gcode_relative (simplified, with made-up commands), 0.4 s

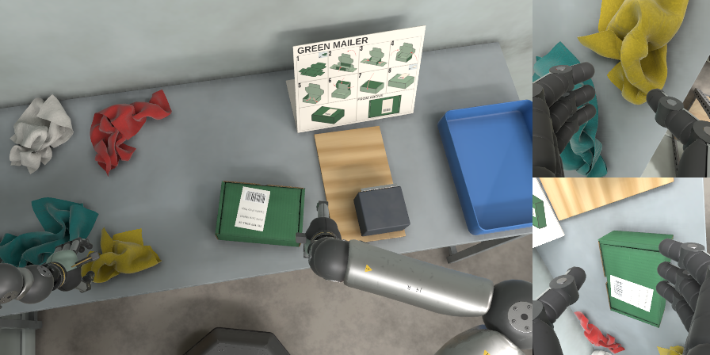R 511 -184 218, 46 1 -89, -89 0 -46, 69, tips 0 -44 145, 23 43 147, 0 43 147, -23 43 147. L 387 386 114, 33 -3 -94, -85 -45 -28, 49, tips 0 34 145, 23 -33 147, 0 -33 147, -23 -33 147. Base. Camera 259 -79 1302, 32 3 -95, 9 -100 0

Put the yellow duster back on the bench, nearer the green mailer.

T1 G91 G1 X0.5 Y0.5 Z-0.2 A0.0 B0.0 C0.0 S69.6
T2 G91 G1 X-9.1 Y9.2 Z28.7 A0.8 B-2.8 C-3.6 S69.9
T2 M100 (thumb) 0.0 7.0 0.0
T2 M100 (index) 0.0 -6.3 0.0
T2 M100 (middle) 0.0 -6.3 0.0
T2 M100 (ring) 0.0 -6.4 0.0
M100 (base) 0.3 0.0 -0.1
